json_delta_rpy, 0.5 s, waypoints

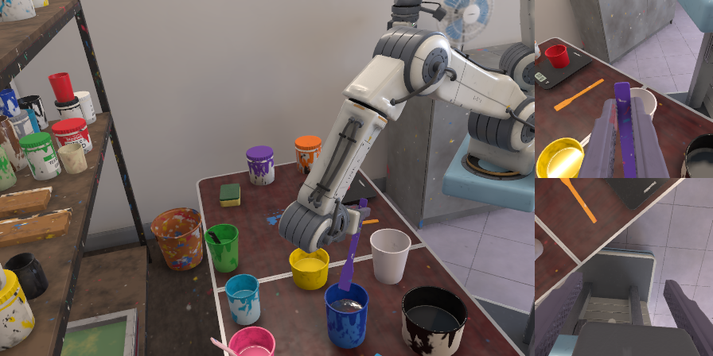R 556 -46 1102, 0 0 -100, 0 -100 0, 80. L 486 407 965, 0 -90 -44, -100 0 0, 13. Camera 209 1105 1478, 50 -71 -50, -84 -53 -9

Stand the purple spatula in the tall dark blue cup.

{"right": {"position": {"x": 0.0, "y": -0.2, "z": 0.1}}, "left": {"position": {"x": 0.6, "y": 4.4, "z": -30.4}, "grip": 0.00}}
